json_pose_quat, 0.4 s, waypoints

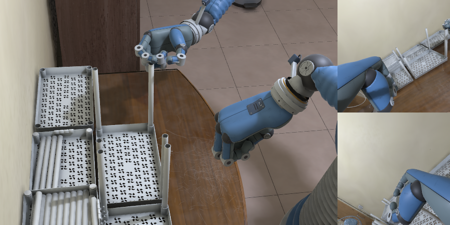R 776 -201 987, 14 99 0, 99 -14 0, 11, tips 30 48 176, 32 101 178, 11 70 119, -18 64 106. L 647 220 995, 0 0 -100, -100 0 0, 0, tips 37 -70 129, 32 -76 198, 10 -70 120, -18 -65 106. Camera 989 1123 1978, -13 -73 -67, -99 15 4
{"right": {"position": [0.776, -0.201, 0.987], "rotation": [0.462, -0.536, -0.464, -0.533], "gripper": 0.011, "thumb": [0.030, 0.048, 0.176], "index": [0.032, 0.101, 0.178], "middle": [0.011, 0.070, 0.119], "ring": [-0.018, 0.064, 0.106]}, "left": {"position": [0.647, 0.220, 0.995], "rotation": [0.001, 0.707, -0.707, 0.001], "gripper": 0.000, "thumb": [0.037, -0.070, 0.129], "index": [0.032, -0.076, 0.198], "middle": [0.010, -0.070, 0.120], "ring": [-0.018, -0.065, 0.106]}}

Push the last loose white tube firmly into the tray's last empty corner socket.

{"right": {"position": [0.776, -0.201, 0.975], "rotation": [0.462, -0.536, -0.463, -0.534], "gripper": 0.012, "thumb": [0.030, 0.049, 0.176], "ring": [-0.018, 0.065, 0.106]}, "left": {"position": [0.648, 0.220, 0.994], "rotation": [0.000, 0.702, -0.712, 0.003], "thumb": [0.038, -0.070, 0.128], "middle": [0.011, -0.070, 0.119]}}
